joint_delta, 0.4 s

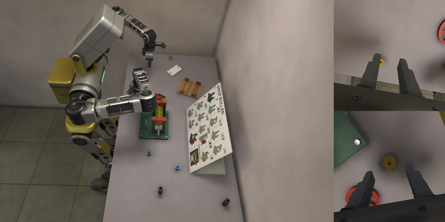R joints 95 -9 -108 101 92 -71 39, 274 105 61, 0 -1 -100, -94 35 0, 52. L joints 110 83 -107 129 -87 90 48, 319 320 152, 0 0 -100, 2 -100 0, 29. Torso joints 441. Base. Camera 393 -799 1166, 4 59 -80, 100 2 6

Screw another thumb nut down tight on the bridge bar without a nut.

R469493468488465524494500 B500500500
